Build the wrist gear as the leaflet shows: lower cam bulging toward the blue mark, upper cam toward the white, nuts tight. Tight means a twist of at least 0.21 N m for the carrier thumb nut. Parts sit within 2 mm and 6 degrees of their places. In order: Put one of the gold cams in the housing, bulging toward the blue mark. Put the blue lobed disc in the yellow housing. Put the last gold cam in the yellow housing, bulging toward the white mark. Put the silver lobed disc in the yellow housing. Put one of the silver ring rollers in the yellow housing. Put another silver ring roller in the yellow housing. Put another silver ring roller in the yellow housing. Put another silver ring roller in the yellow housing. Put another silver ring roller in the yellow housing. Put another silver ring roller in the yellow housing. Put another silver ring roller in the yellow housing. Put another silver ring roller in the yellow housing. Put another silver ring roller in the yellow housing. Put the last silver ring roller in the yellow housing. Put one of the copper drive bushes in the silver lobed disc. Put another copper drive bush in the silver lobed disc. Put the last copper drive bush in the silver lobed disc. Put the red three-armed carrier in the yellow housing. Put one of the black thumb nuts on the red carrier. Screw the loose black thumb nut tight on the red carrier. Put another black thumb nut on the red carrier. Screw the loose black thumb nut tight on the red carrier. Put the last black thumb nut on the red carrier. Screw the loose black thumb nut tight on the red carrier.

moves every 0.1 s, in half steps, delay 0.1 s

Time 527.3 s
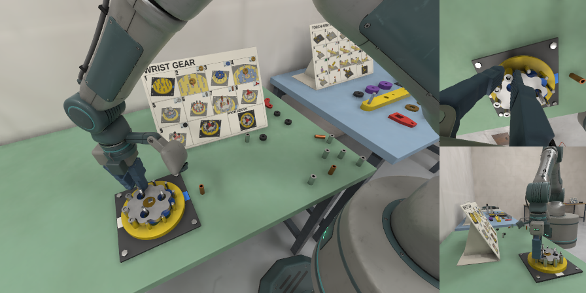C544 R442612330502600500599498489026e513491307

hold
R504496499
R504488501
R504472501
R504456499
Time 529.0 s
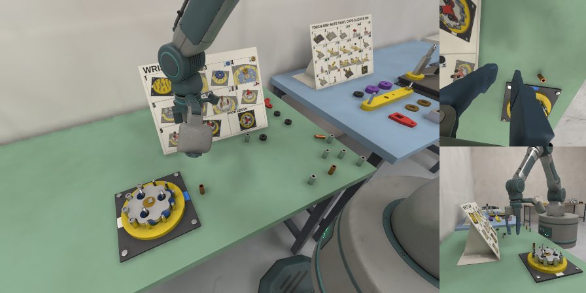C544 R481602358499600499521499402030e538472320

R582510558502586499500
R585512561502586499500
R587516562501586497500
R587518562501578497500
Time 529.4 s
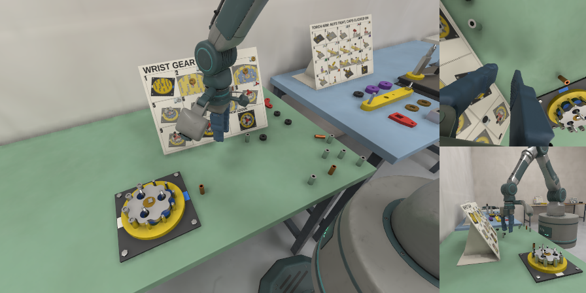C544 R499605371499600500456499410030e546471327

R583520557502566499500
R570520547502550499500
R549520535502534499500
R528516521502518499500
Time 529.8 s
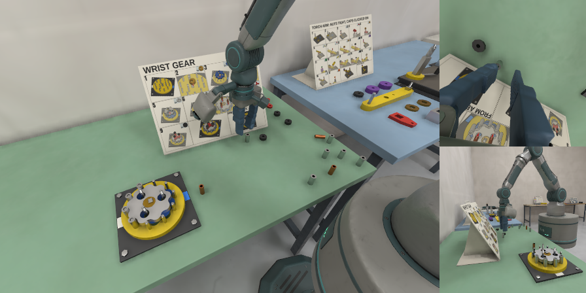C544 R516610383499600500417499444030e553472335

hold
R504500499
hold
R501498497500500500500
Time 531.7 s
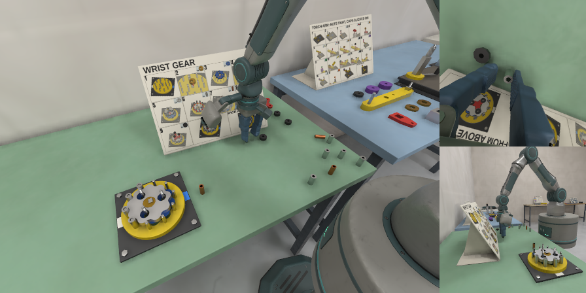C544 R520620387499600500413500451030e551478342

hold
R499498498500500500480
hold
hold
hold
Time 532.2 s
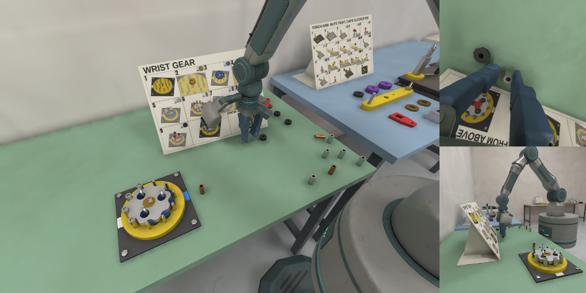C544 R520620387499600500413500451018e551478342

R499494498
R494482494500498500500
R482470485500494500494
R462466468500486500500
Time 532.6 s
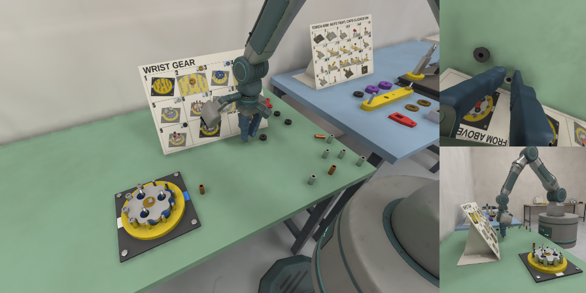C544 R519619386499600500413500450015e551477341

R440466452500478500500
R424468438500468500500
R415470431501460502500
R412474427498454501500
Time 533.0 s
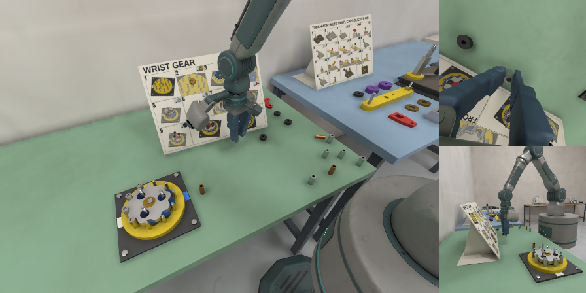C544 R507612377500600501423500437015e547473332

R410476428498450501500
R410480428496448501500
R412480427497446503500
R412482427499446503500
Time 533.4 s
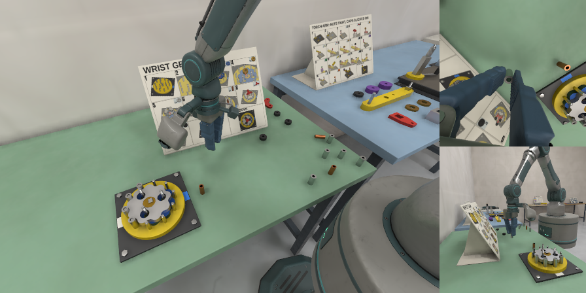C544 R487607362500600500451500413015e539473323

R412484427498448501500
R410488430498452501500
R411488432498456501500
R421492437498464501500
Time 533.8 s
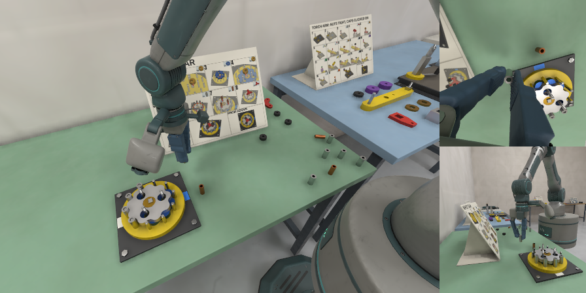C544 R467604346500600500488500401015e530476314

R432496444499472503500
R449504458499482503500
R464508472499488503500
R483506487
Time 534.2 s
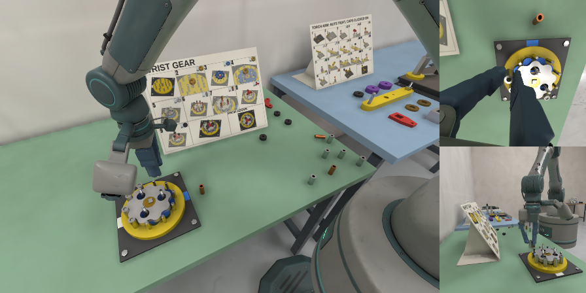C544 R451604334500600499510499401015e522481308

hold
hold
hold
hold
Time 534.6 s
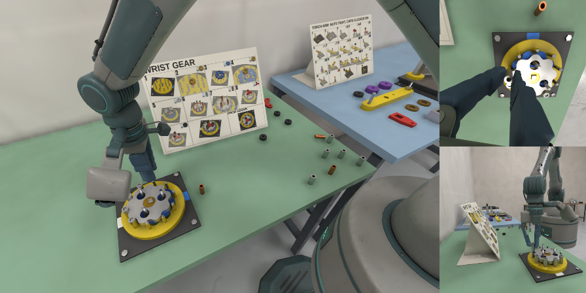C544 R449605332499600498513499401015e520483308

hold
R504496501
hold
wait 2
R503502501
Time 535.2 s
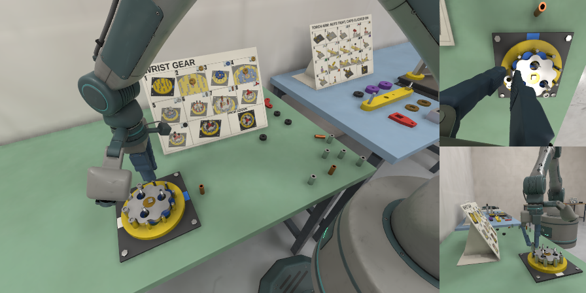C544 R449605333499600499513499401015e520483308

R503506503
R503506503
R504506501
R504504499
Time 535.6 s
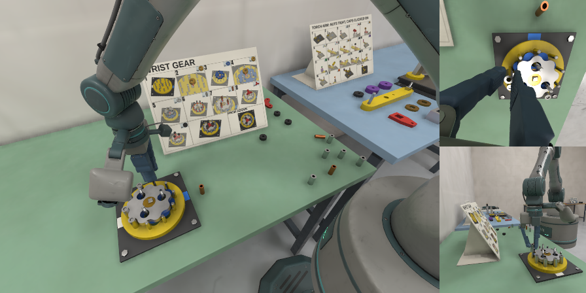C544 R449607333499600498513499401015e520483308

R504506499
R503512501
R503518501
R504522499
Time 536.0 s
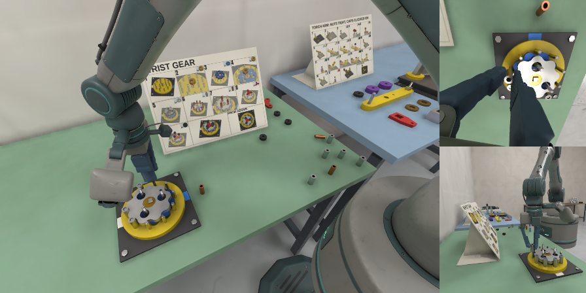C544 R449607333499600499513499401014e519484308

R504528499
R506530498
R506530498
hold
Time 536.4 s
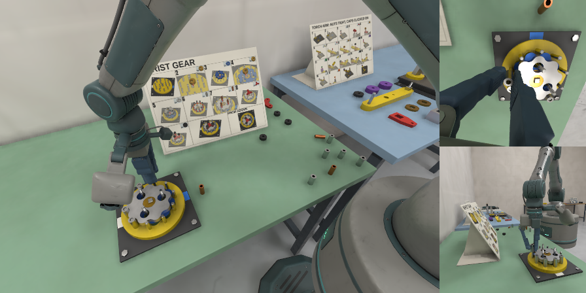C544 R449609333499600499513499401015e519485309

R505520496
hold
hold
R505504496
R506494498
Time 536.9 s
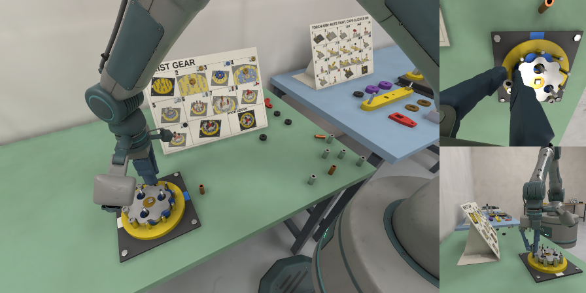C544 R449610333499600499513499401014e518486309

hold
R506494500
hold
R503498501
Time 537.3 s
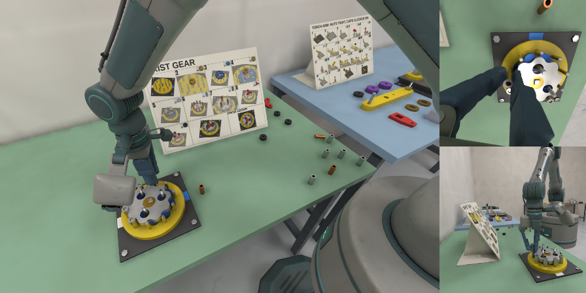C544 R449610333499600499513499401014e518485309

R500498500
hold
R501496497
hold
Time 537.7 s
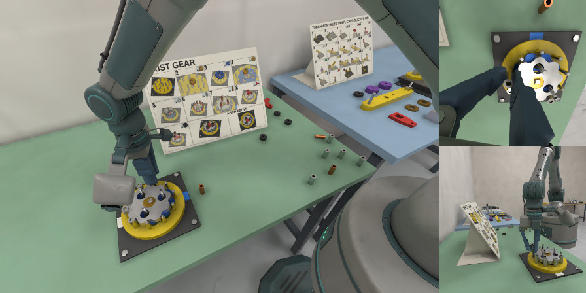C544 R449610333499600499513499401014e518485309

R503496497
hold
R506498498
R506498500
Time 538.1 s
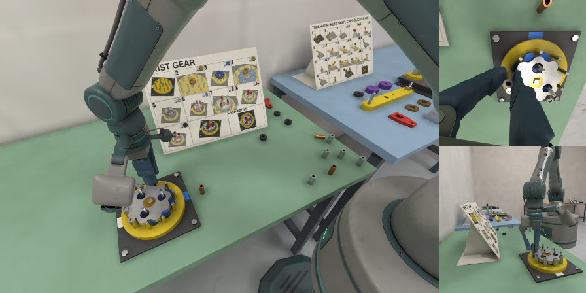C544 R449610333499600499513499401014e518485308

hold
R503496503
R501500502
R501506502
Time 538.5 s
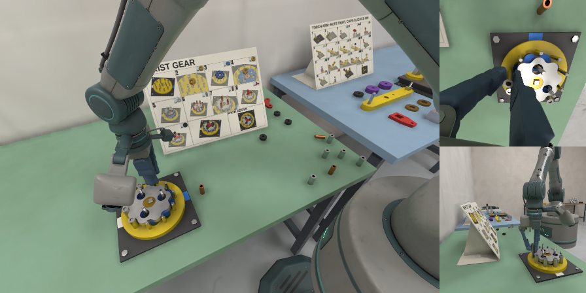C544 R449610333499600499513499401014e519485309

R502510499
R502514499
hold
hold
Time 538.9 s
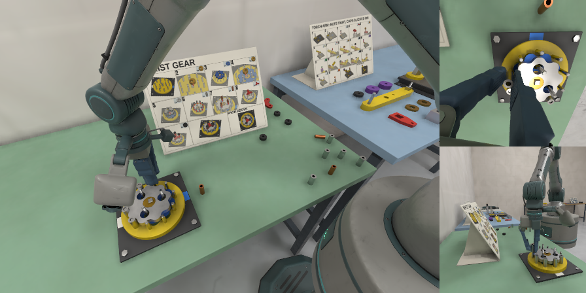C544 R449610333499600499513499401014e518485309

R502504499
R502494499
R504494499
R506496500
hold
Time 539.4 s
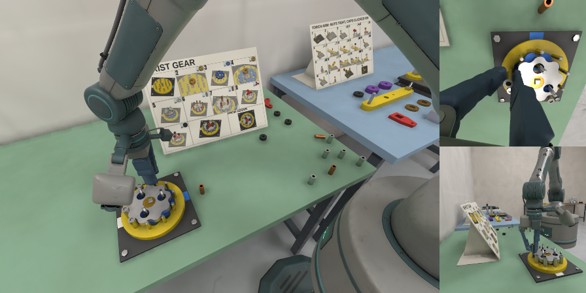C544 R449610333500600498513499401014e518485309

R503496501
R500496500
R497496499
hold
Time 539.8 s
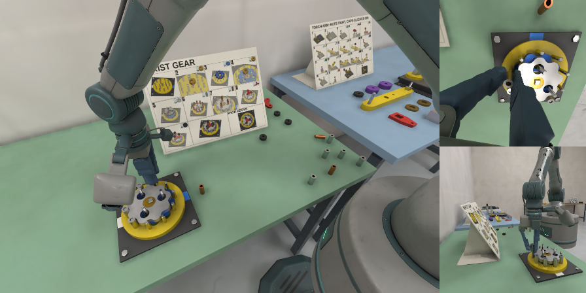C544 R449610333499600498513499401014e518485309

R503498495
hold
R505496496
R506496500
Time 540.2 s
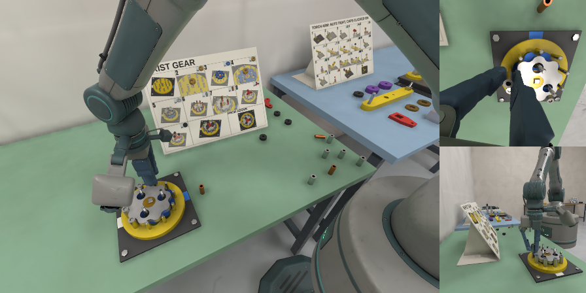C544 R449610333499600499513499401014e518485308

R507496502
hold
R503498503
R501502502
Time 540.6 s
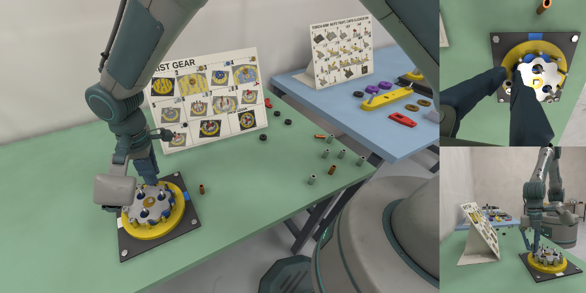C544 R449610333499600498513499401014e519485308

R500506500
R502510499
R502514499
hold
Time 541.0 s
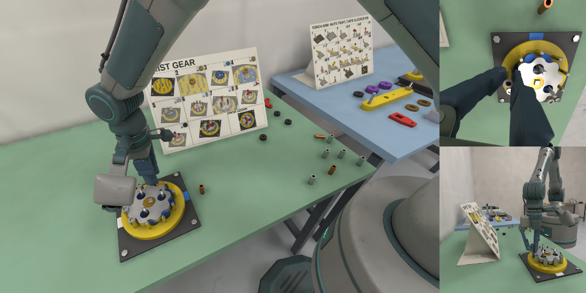C544 R449610333499600499513499401014e518485309

hold
R502504499
R501494497
R504494499
R508496499
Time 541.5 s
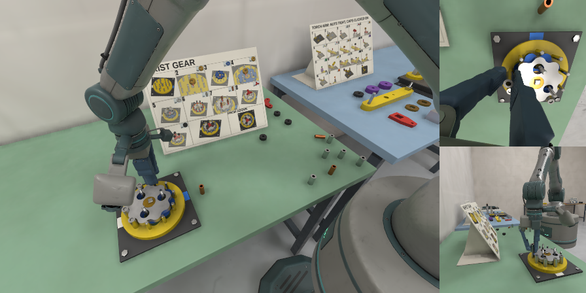C544 R449610333499600499513499401014e518485309

R507496502
R501496502
R498496501
R497498499
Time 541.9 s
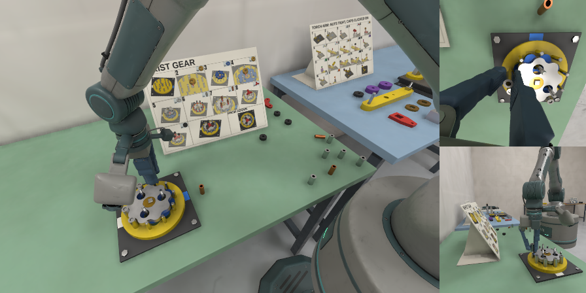C544 R449610333499600498513499401014e518485309

R499498496
R503496495
R505496496
R507496496
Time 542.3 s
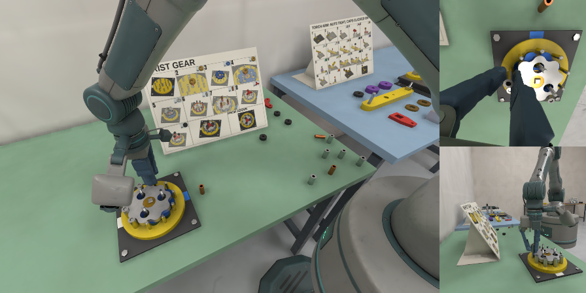C544 R449610333499600499513499401014e518485308

R508498498
R507496502
R506496504
R504498505
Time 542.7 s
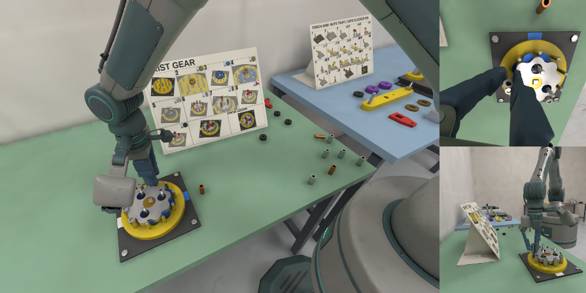C544 R449610333499600499513499401014e519485308

R501502502
R498506501
R500510500
R502514499
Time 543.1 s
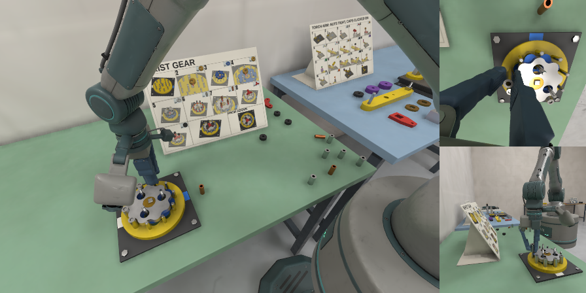C544 R449610333499600499513499401014e518485309

hold
hold
R501504497
R501494497
R504494499
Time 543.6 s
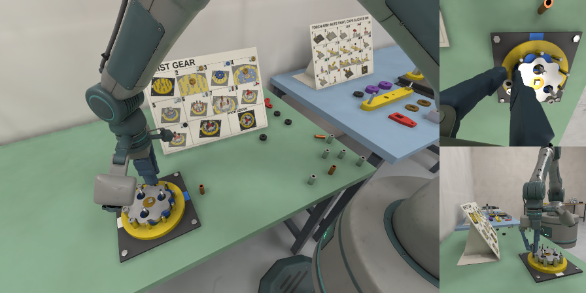C544 R449610333499600499513499401014e518486309

R509496501
R507496502
R501496502
R496496501
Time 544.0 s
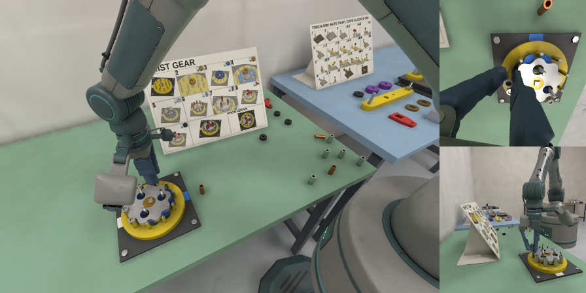C544 R450610333499600498513499401014e519485309

R497498499
R501498496
R502496493
R504496494
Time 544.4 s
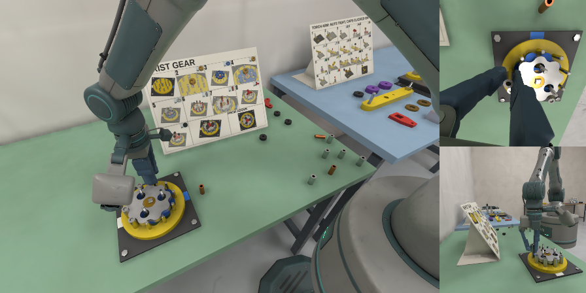C544 R449610333499600498513499401014e518486309

R505496496
R508496499
R509496501
R508498504
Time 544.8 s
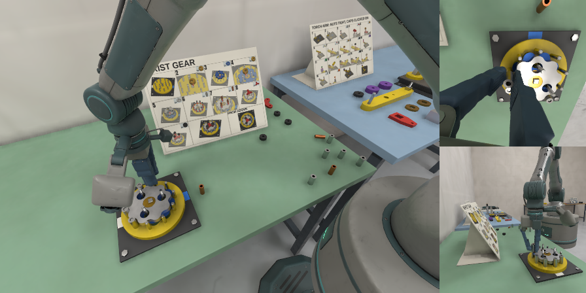C544 R449610332499600499513499401014e519485308

R504498505
R499502503
R498506501
R500510500
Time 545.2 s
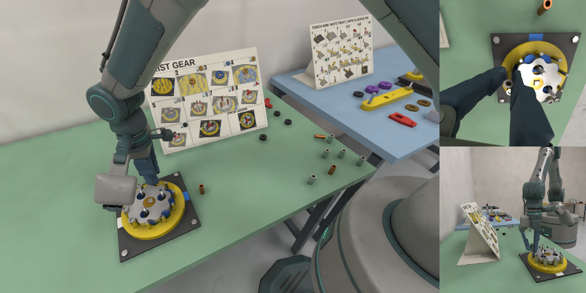C544 R449610333499600498513499401014e518485309

R502514499
hold
hold
R501504497
R501494497
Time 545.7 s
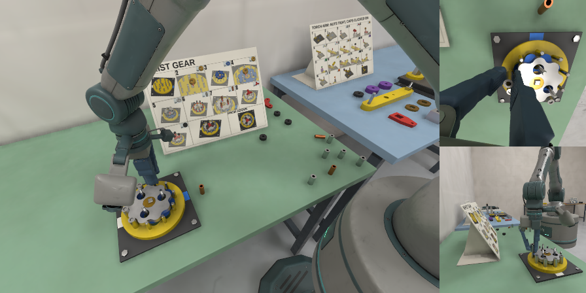C544 R449610333499600499513499401014e518486309

R506494498
R509496501
R505496503
R501496502
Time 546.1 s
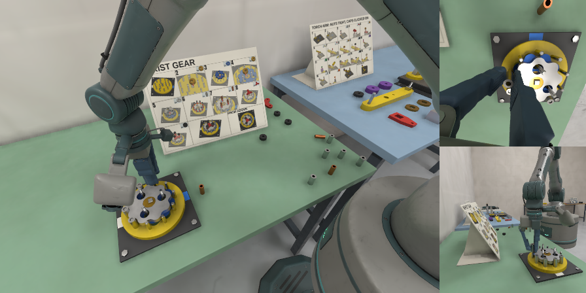C544 R450610333499600499513499401014e519485309

R498498501
R497498499
R499496496
R500496494
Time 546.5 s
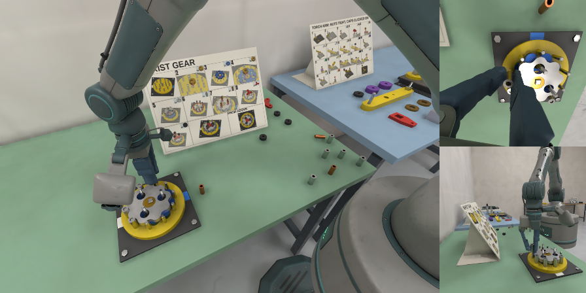C544 R449610333499600498513499401014e518486309

R504496492
R507496496
R508496499
R509498501
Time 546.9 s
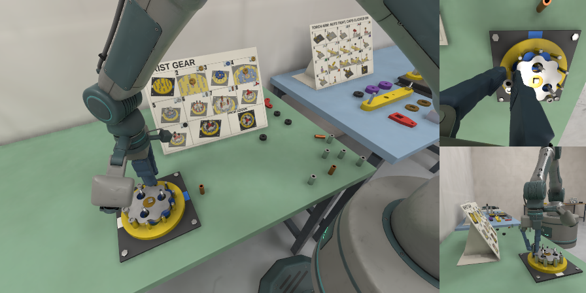C544 R449610332499600499513499401014e518485308

R508498504
R504498505
R501500504
R498504501
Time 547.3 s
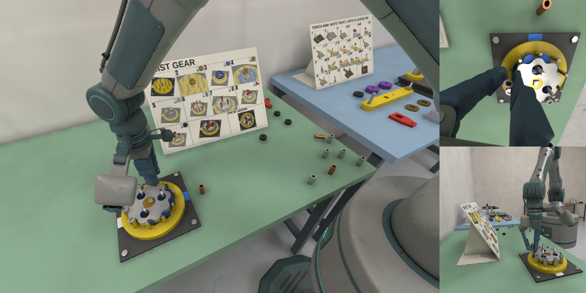C544 R450610333499600498513499401014e519485309

R500510500
R500514500
R502514499
hold
